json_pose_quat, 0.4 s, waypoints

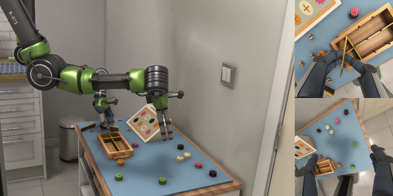R 628 -205 249, 25 23 -94, 0 -97 -24, 126, tips 0 -75 146, 12 74 147, -12 74 147. L 424 145 85, 31 -1 -95, -37 -92 -11, 0, tips 0 7 144, 12 -6 146, -12 -7 146. Base. Camera 441 -1228 683, 11 94 -31, 99 -10 5
{"right": {"position": [0.628, -0.205, 0.249], "rotation": [0.120, -0.985, 0.014, -0.125], "gripper": 0.126, "thumb": [0.000, -0.075, 0.146], "index": [0.012, 0.074, 0.147], "middle": [-0.012, 0.074, 0.147]}, "left": {"position": [0.424, 0.145, 0.085], "rotation": [0.023, -0.968, 0.195, -0.153], "gripper": 0.000, "thumb": [0.000, 0.007, 0.144], "index": [0.012, -0.006, 0.146], "middle": [-0.012, -0.007, 0.146]}, "base": [0.000, 0.000, 0.000]}

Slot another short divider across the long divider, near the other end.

{"left": {"position": [0.447, 0.071, 0.084], "rotation": [0.032, -0.990, 0.012, -0.137], "thumb": [0.000, -0.017, 0.130], "index": [0.012, 0.016, 0.134], "middle": [-0.012, 0.014, 0.135]}}
